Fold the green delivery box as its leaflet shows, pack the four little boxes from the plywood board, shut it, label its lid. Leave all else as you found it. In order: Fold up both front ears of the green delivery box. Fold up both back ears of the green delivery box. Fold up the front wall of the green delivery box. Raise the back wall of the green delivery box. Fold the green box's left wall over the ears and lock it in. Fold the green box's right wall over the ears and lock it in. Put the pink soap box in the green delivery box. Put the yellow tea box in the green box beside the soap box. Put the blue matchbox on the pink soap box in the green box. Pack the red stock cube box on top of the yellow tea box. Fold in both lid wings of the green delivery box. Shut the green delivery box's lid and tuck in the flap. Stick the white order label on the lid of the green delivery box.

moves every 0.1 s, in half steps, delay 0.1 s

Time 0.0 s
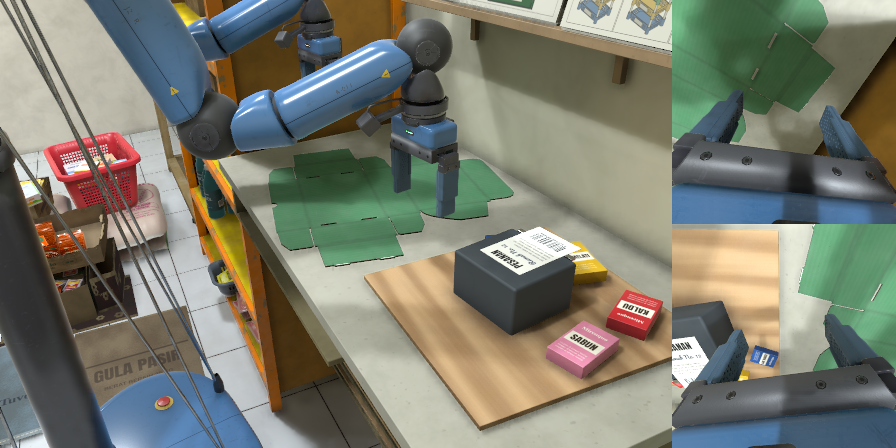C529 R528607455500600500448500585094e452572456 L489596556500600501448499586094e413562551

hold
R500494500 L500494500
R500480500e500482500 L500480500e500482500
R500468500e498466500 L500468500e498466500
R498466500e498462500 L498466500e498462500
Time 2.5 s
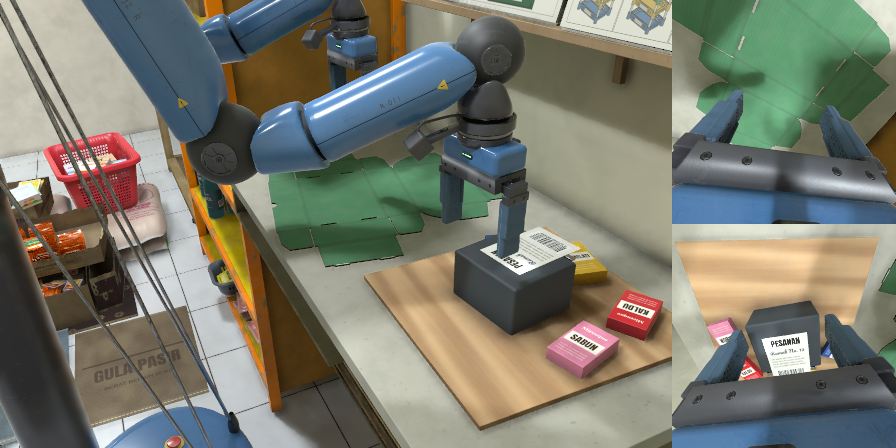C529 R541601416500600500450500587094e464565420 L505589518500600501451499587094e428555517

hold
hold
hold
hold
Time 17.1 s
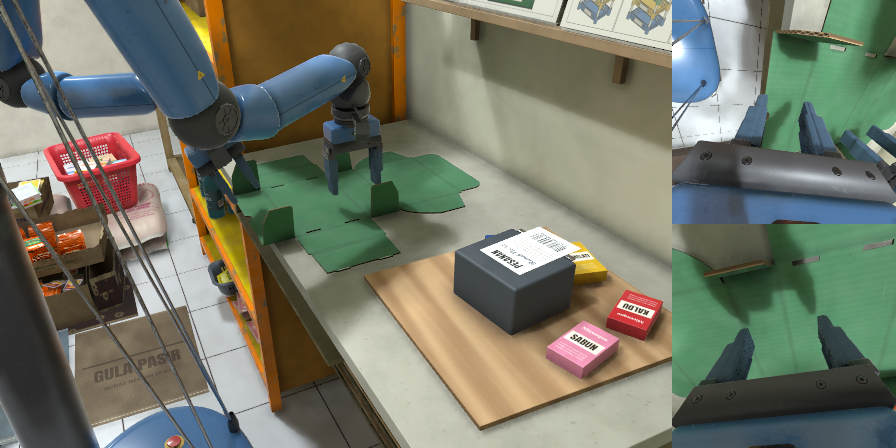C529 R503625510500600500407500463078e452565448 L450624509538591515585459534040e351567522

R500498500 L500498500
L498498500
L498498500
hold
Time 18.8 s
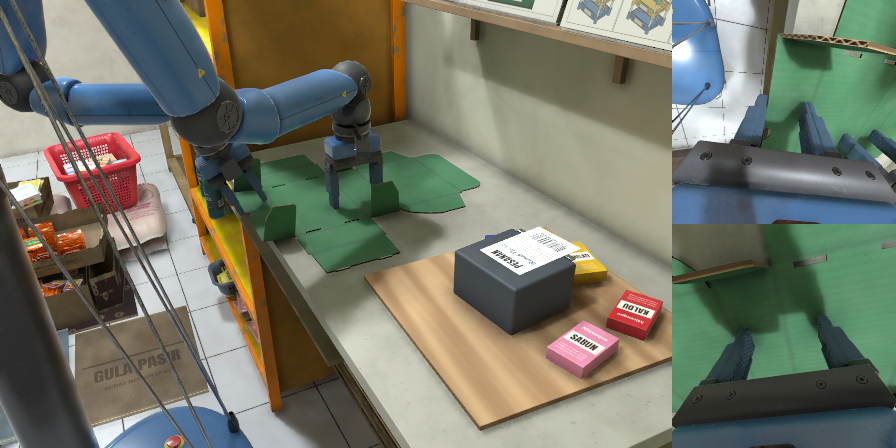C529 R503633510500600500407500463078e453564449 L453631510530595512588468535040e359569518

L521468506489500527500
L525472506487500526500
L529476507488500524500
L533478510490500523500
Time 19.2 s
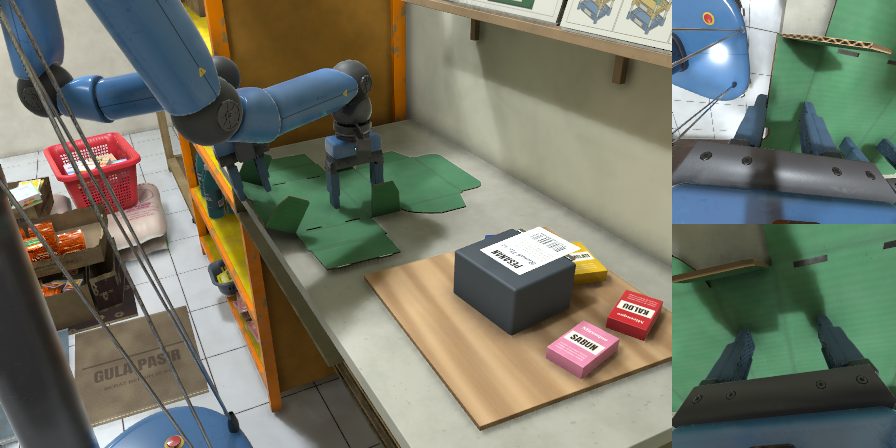C529 R503633510500600500407500463078e453564449 L456625512508600504593491537041e373571515

L533482510494500513500
L531488509497498504460
L523498506
hold
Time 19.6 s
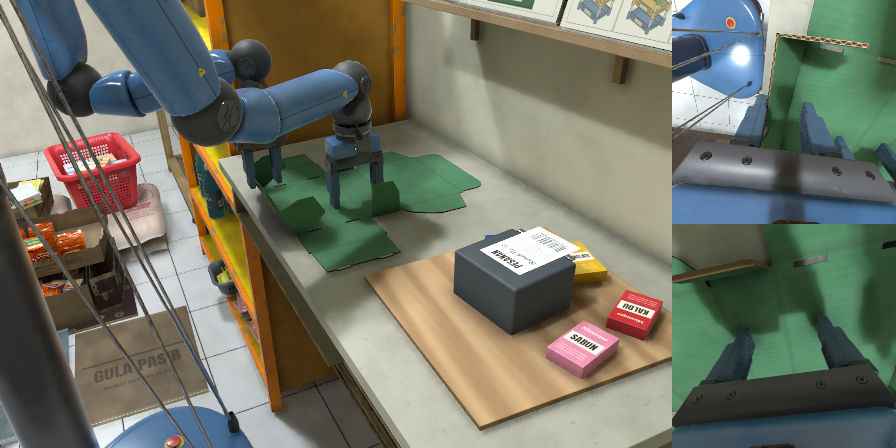C529 R503633510500600500407500463078e453564449 L460622514499600500593501537041e382571515

hold
hold
hold
hold
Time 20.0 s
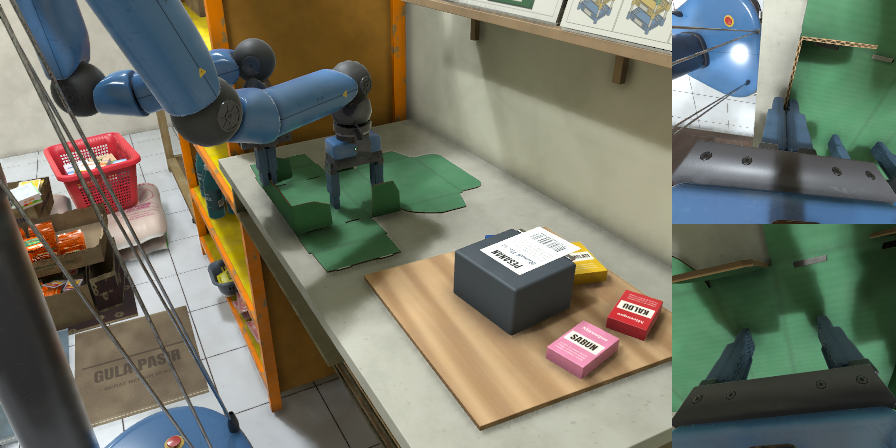C529 R503633510500600500407500463078e453564449 L462622514500600500593500537003e382571515

hold
hold
hold
R496494497 L498500502
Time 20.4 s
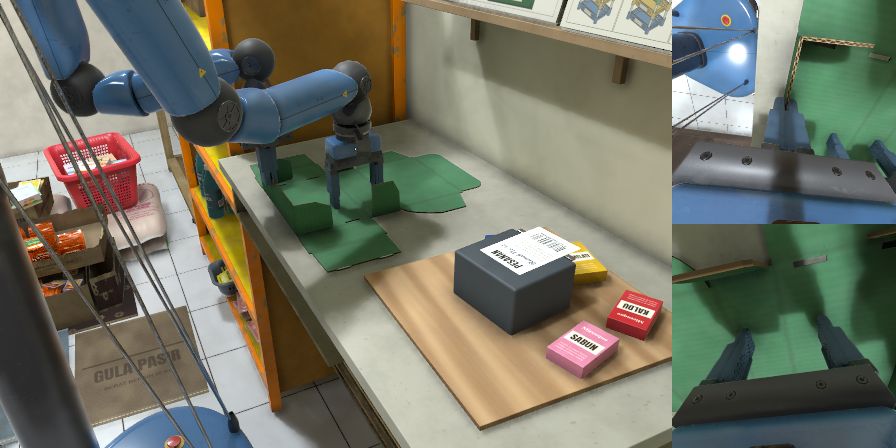C529 R503633510500600500407500463078e453564449 L462622514501600500593499537002e382571515

R506478501 L501500504
R554474517 L523500510
R597482525 L544498514
R606492500 L556500518
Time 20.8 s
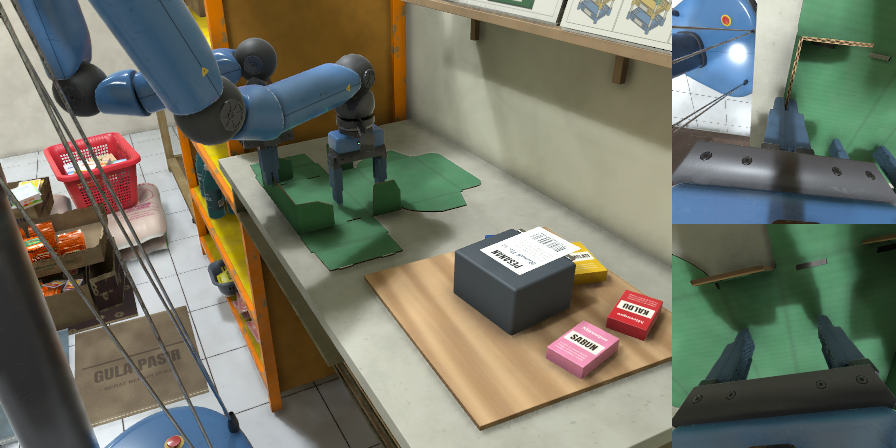C529 R510629512500600500407500463078e460560454 L465622515500600500593500537002e387571515

R593498465500498500500 L555502520500498500500
R578500446 L548502514
R562498446 L537500508500498500500
R525498462 L519504505
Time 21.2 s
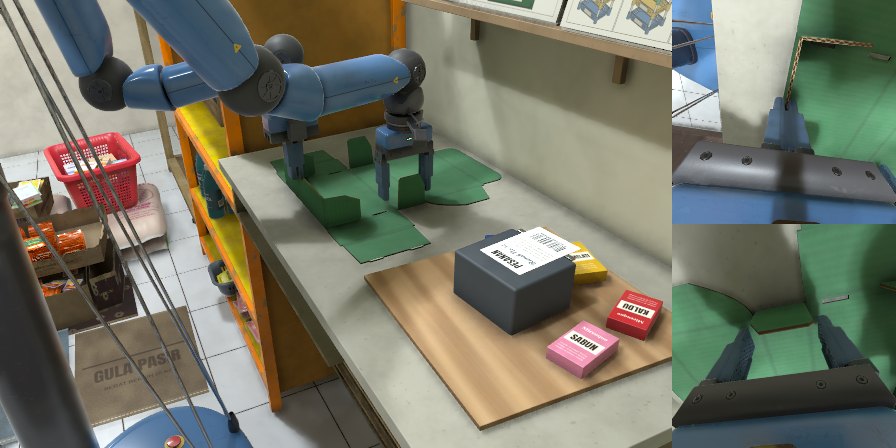C529 R530629505500600500407500462078e470555454 L477622519500600500592500538002e397569516

R491498480501500496500 L504508503
R477498492508500479500 L498508502
R479494494515500460500
R473490491518500452500
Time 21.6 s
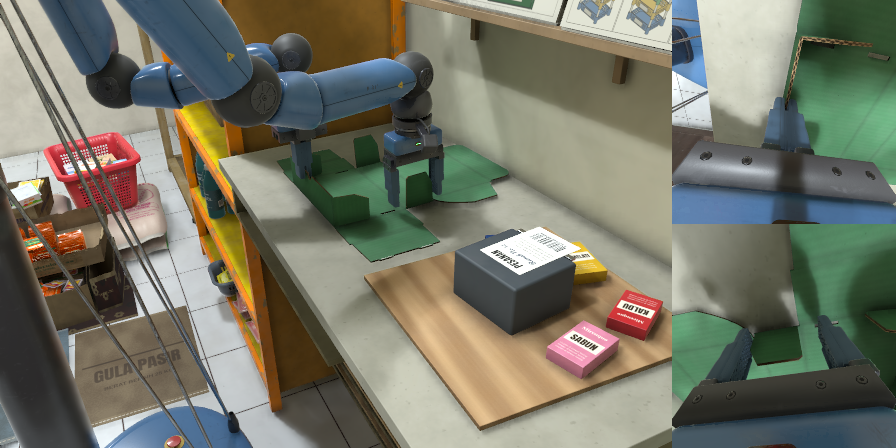C529 R530628500512599505408512462079e459563445 L478622519500600500593500538002e399568516

R467484488517500460500
R462474485503500496500
R456466484486498532500
R456468486480498547500
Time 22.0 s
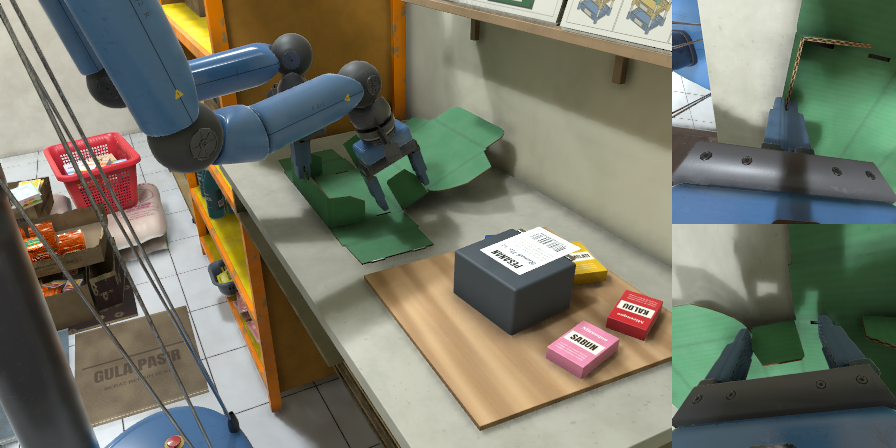C529 R523623497527596511411529464079e450567439 L478622519500600500593500536002e398568516

R456474486480500547500
R458484485489500531500
R458498483496500513500
R460508483
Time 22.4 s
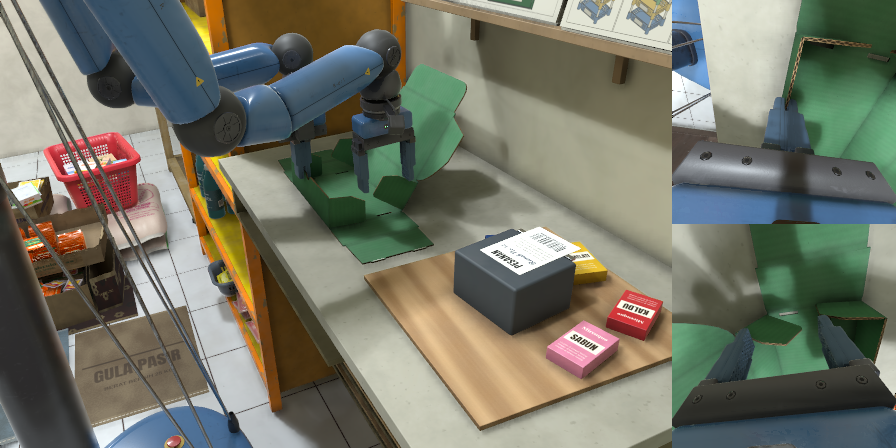C529 R515617495502600501407502462079e453566441 L478622519499600499593501536002e399568516

R466514486
R475516490
R485514493
R490512496
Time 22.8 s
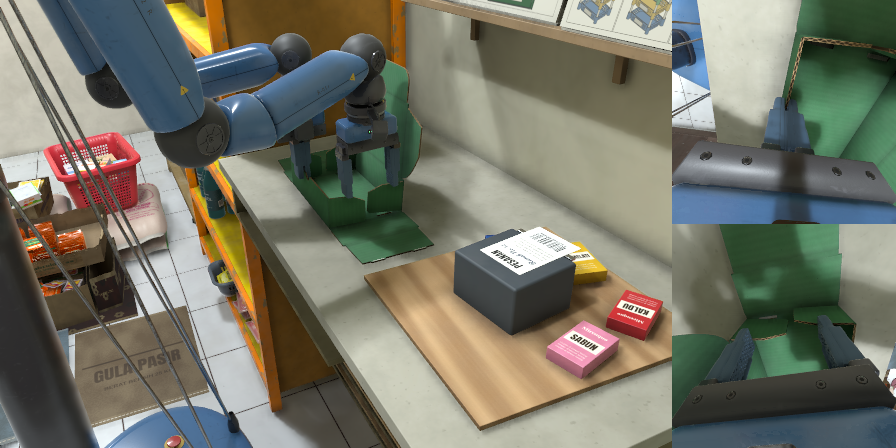C529 R509619492502600501407502462078e449568438 L478622519500600500593500536002e398568516

hold
hold
L500504502500496500500
L500500502500498500520
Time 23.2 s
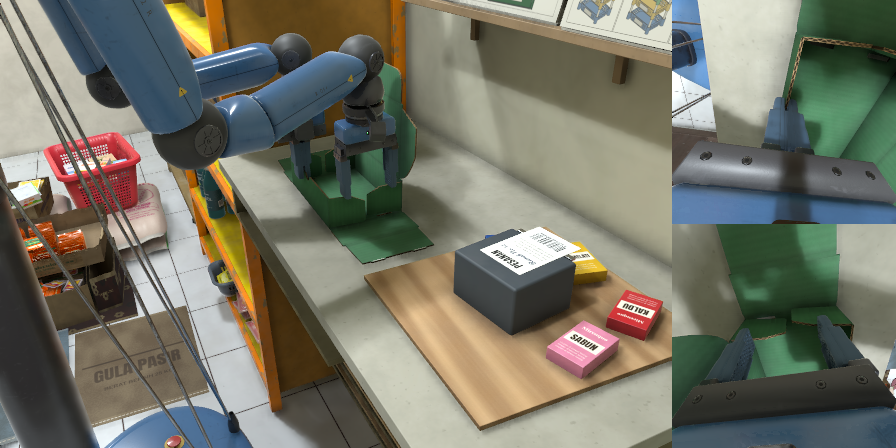C529 R509619492502600501407502462078e449568438 L478622519500600500593500536002e398569516

hold
L500500502500498500500
hold
hold
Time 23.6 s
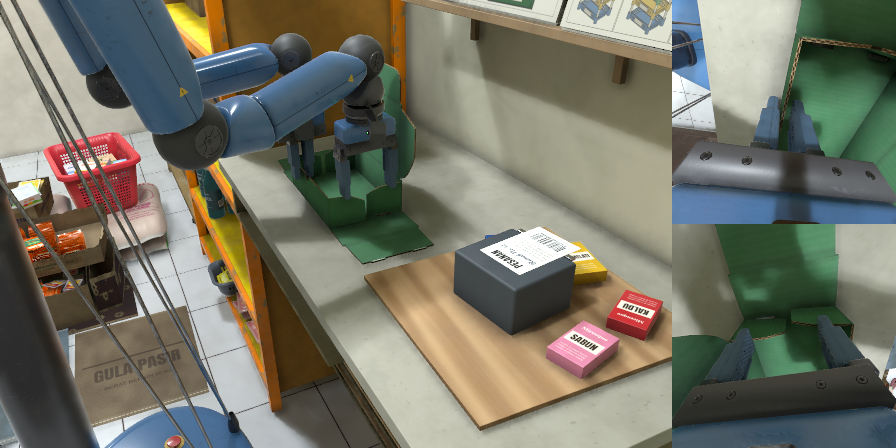C529 R509619492501600500407501462078e449568438 L478622519500600500593500536022e398569516

hold
L499492504
L498460524500496500500
L496434546500490500478
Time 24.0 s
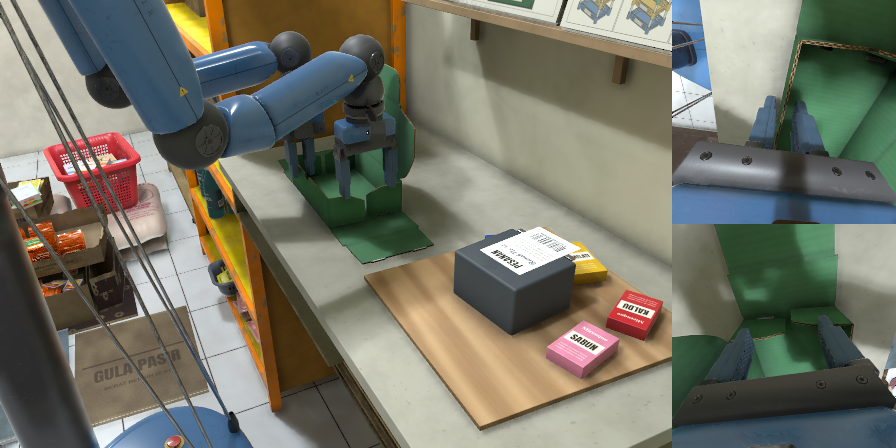C529 R509619492501600500407501462078e449568438 L477618521500600500593500538022e398569516

L494448562500470500500
L493478568500450500500
L494494572500440502500
L494500574500438502500
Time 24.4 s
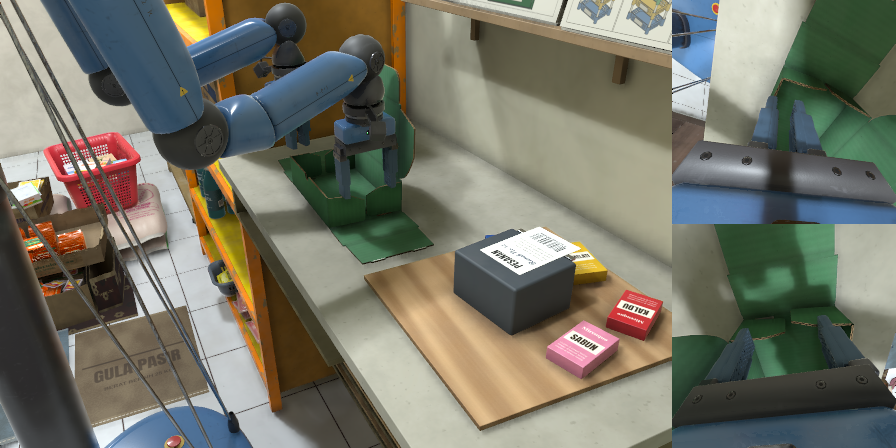C529 R508619492501600500407501462078e449568438 L476611536500600499575500566004e399568520

L494502574502438500500
L492502572502440500500
L492504572500440500500
L494506572500438500500
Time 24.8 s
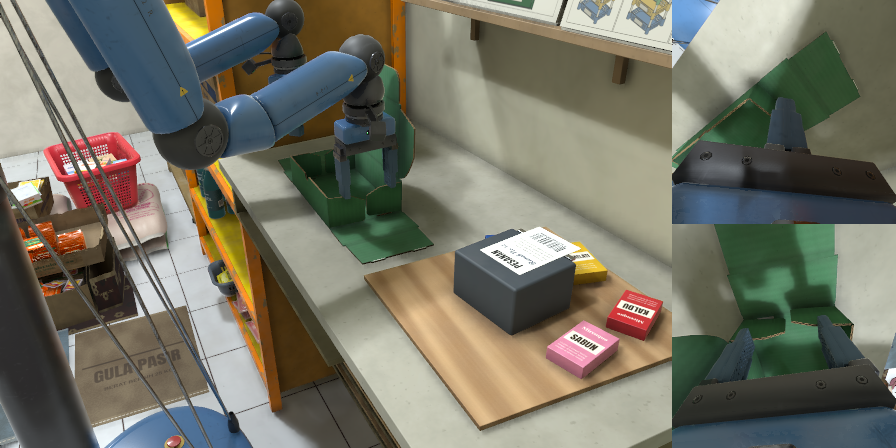C529 R508619492501600500407501462078e449568438 L474611552500600499537500593000e400568524

L496510570502438502500
L498516569502440502500
L501524567500440500500
L501532565500442500500
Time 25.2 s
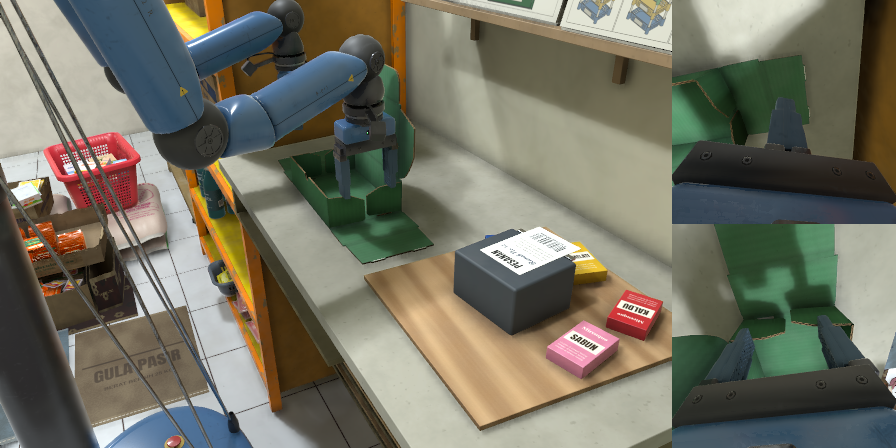C529 R508619492501600500407501462078e449568438 L473615568500600499490501600000e404566530

L502546559502454500500
L504558549502468500500
L503558531500482500500
L502550514
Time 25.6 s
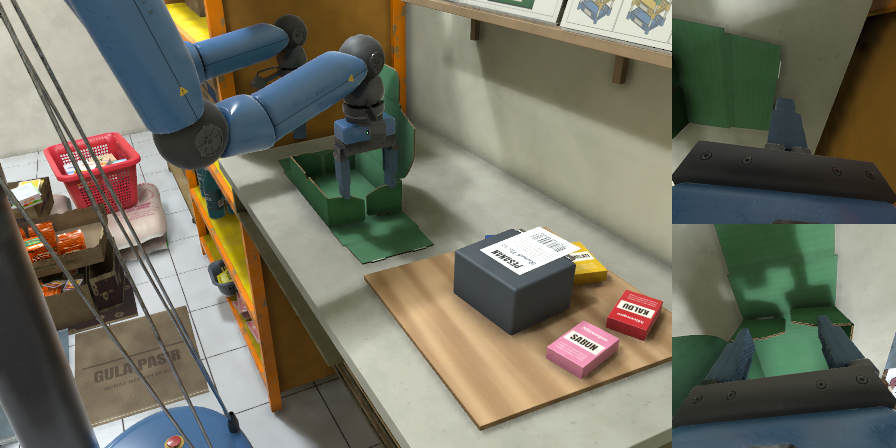C529 R508619492501600500407501462078e449568438 L474627578500600499464500593000e407564535

L501528504
L500508500
hold
hold
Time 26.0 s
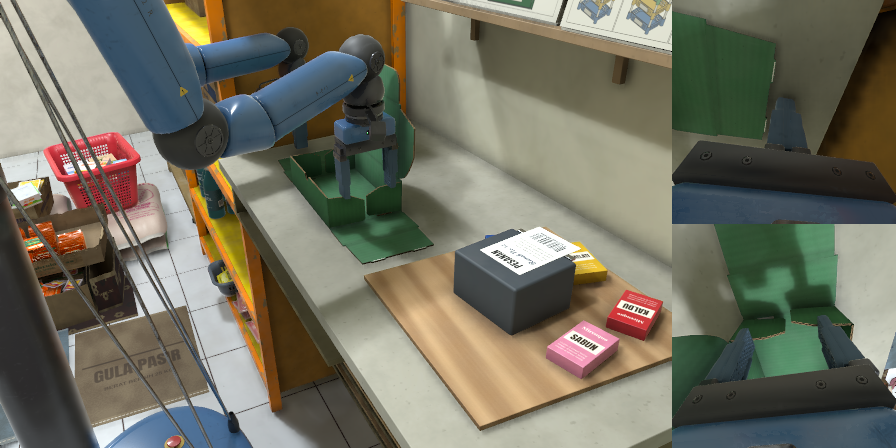C529 R508619492501600500407501462078e449568438 L473630579500600500464500593000e407563535

L503516496504502501500
L503530492508502503500
L507522485
L510506479502500500500
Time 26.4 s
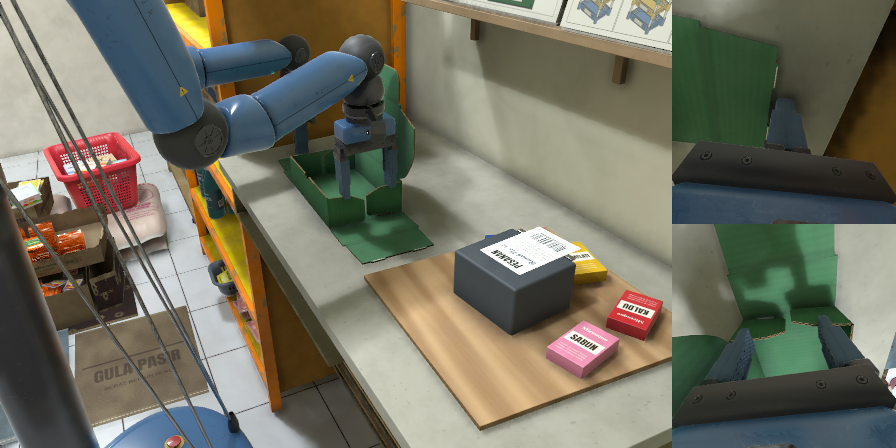C529 R508619492501600500407501462078e449568438 L474634577498600503465496594000e408564534

L507504481
L504500490
L503490492494500497500
L503476492492500497500
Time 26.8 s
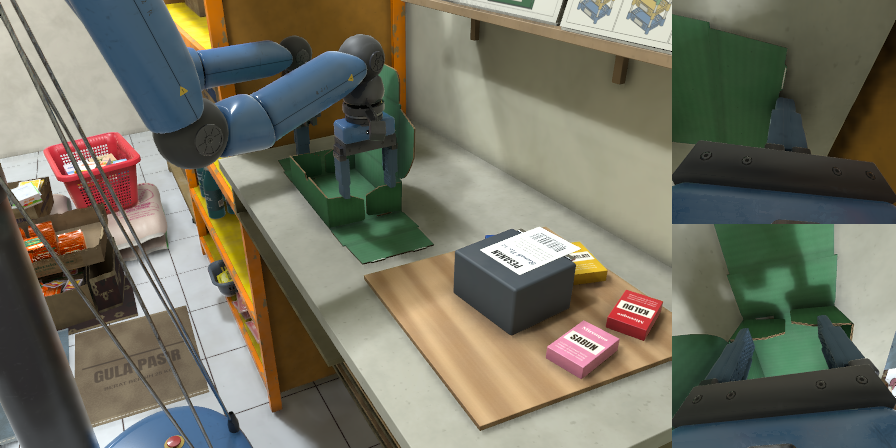C529 R508619492501600500407501462078e449568438 L475633576499600503465497594000e407564533

L504460489
L507452483
L510448475
L513446470
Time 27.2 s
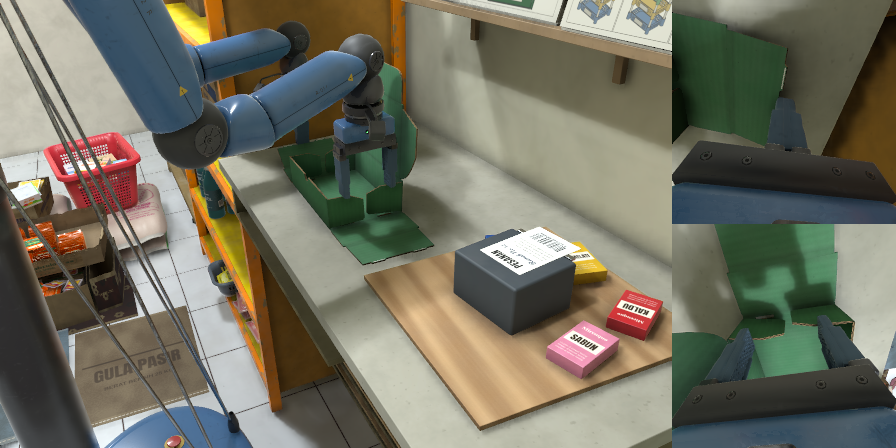C529 R508619492501600500407501462078e449568438 L475623573500600502465498594000e406564532

L517440460499500492500
L518438452502500486540
L522442441505500485540
L526448431504500487540
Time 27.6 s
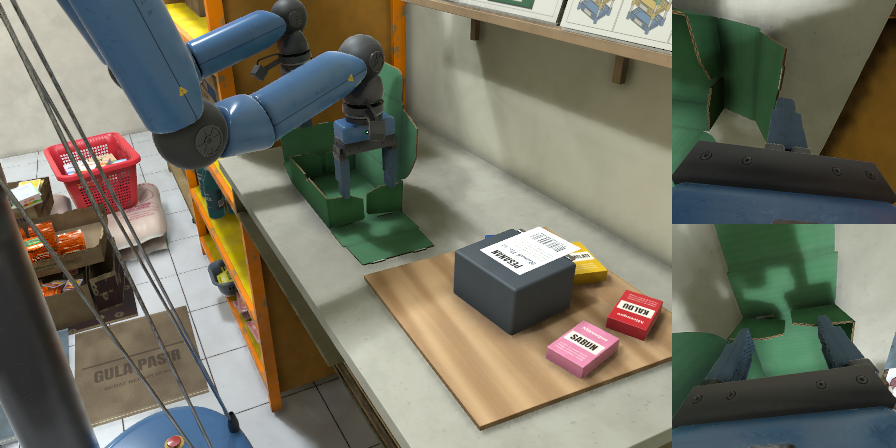C529 R508619492501600500407501462078e449568438 L479610563508600504465499594000e403566527

L529460426502500488540
L528474428502500488540
L518486454501500492540
L507496483498502498540
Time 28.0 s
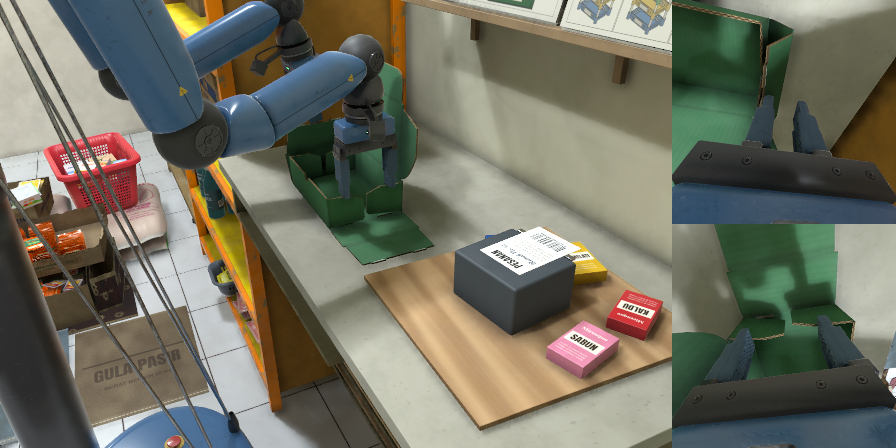C529 R508619492501600501407501462078e449568438 L484603550516598507465499594040e401567523

L501502496498502500527
L500502500500500500500
hold
hold
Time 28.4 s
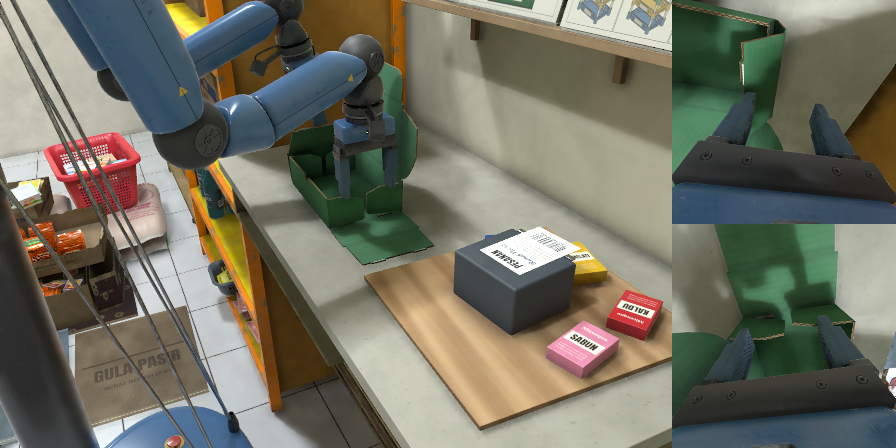C529 R508619492501600500407501462078e449568438 L484603549516598506465500594067e401567523

L503502496
L513510474
L520520453
L517526458
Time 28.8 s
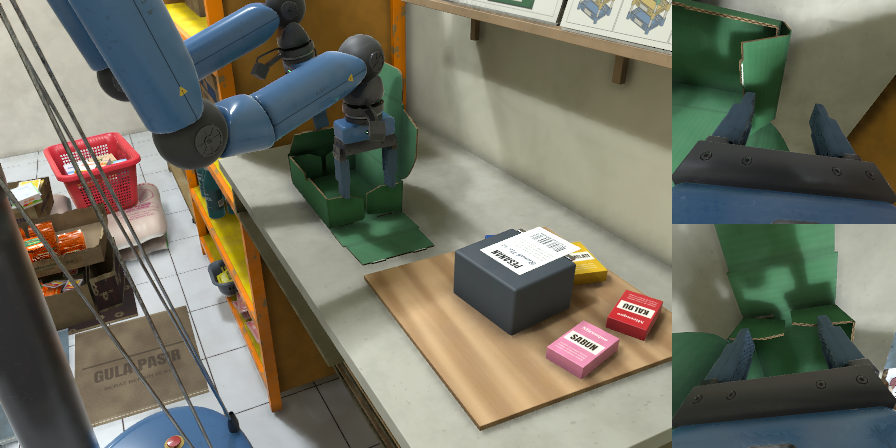C529 R508619492501600500407501462078e449568438 L486605544517598506465500594067e402567521

L511532471
L507538481
L506540487
L503538492
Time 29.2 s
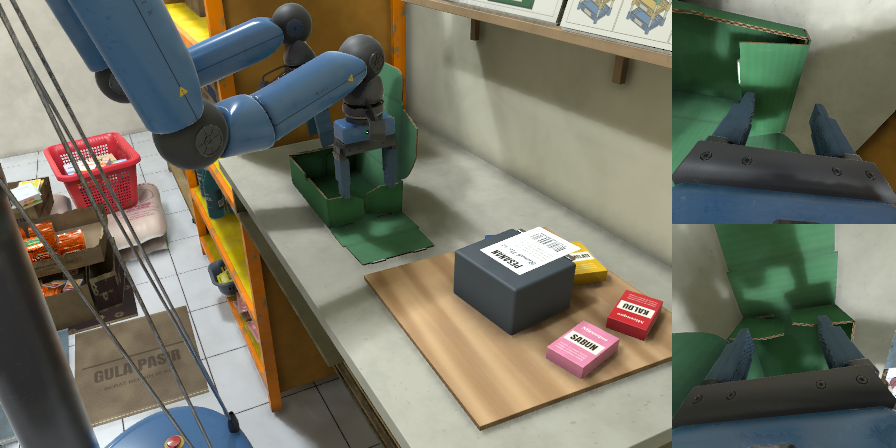C529 R508619492501600500407501462078e449568438 L488613539516598506465500594067e401568520

L502536498502500502500
L500530502507500509500
L499522506513500516500
L499520508519500521500
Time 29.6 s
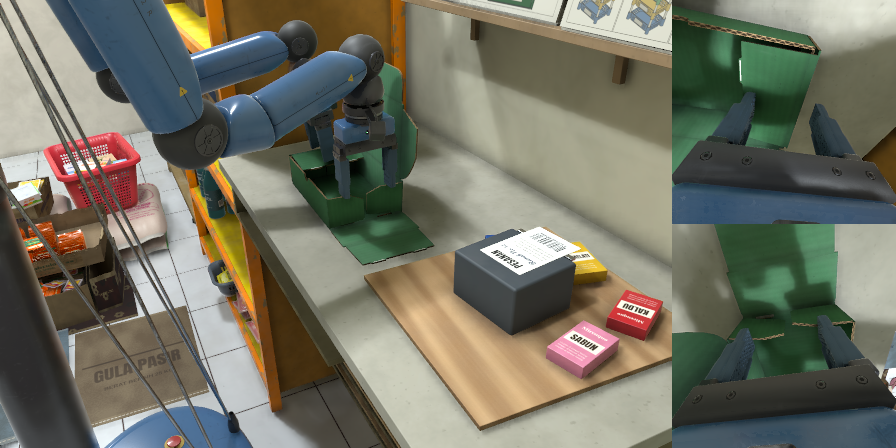C529 R508619492501600500407501462078e449568438 L488619539510599511465493594067e404567520

L498522510520498524500
L496520513520496524500
L495520515518496523500
L495522517513498516500
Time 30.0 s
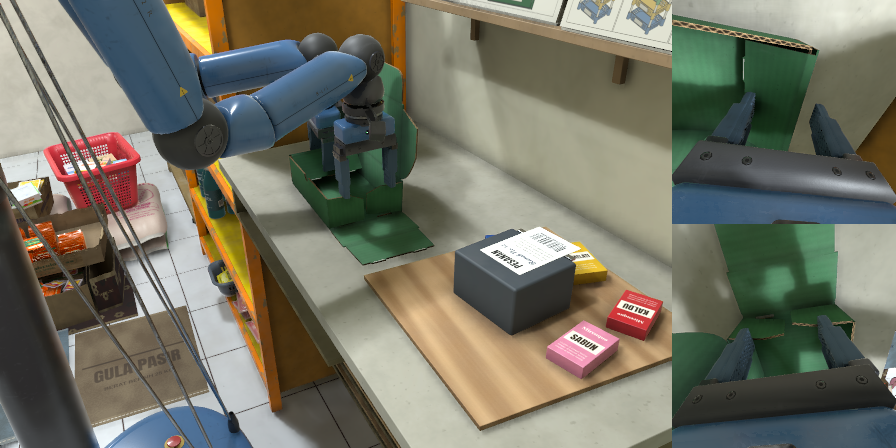C529 R508619492501600501407501462078e449568438 L487624541492596526466473590067e413564519

L495522517507500505500
L496516510504500501500
L499508504
hold
